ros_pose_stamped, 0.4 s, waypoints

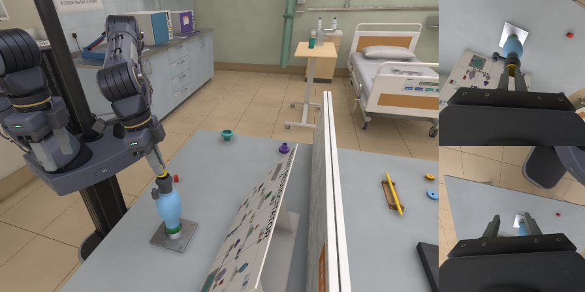R 402 -250 326, 0 0 -100, -57 82 0, 53. L 536 -91 255, 17 12 -98, -57 82 0, 12. Base. Camera 967 -387 625, -53 66 -53, 80 60 -3
right_pose: {position: {x: 0.4022, y: -0.2504, z: 0.3255}, orientation: {x: 0.301, y: -0.954, z: 0.000, w: 0.002}}
right_gripper: {position: 0.0526}
left_pose: {position: {x: 0.5362, y: -0.0905, z: 0.2547}, orientation: {x: -0.294, y: 0.950, z: 0.030, w: 0.101}}
left_gripper: {position: 0.0119}
base: {forward: 0.0000, left: 0.0000, turn_left: 0.000}

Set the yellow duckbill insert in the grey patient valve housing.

right_pose: {position: {x: 0.4023, y: -0.2486, z: 0.3257}, orientation: {x: 0.301, y: -0.954, z: 0.000, w: 0.002}}
left_pose: {position: {x: 0.5362, y: -0.0882, z: 0.2542}, orientation: {x: -0.294, y: 0.950, z: 0.030, w: 0.101}}
left_gripper: {position: 0.0095}
base: {forward: -0.0001, left: 0.0001, turn_left: 0.000}
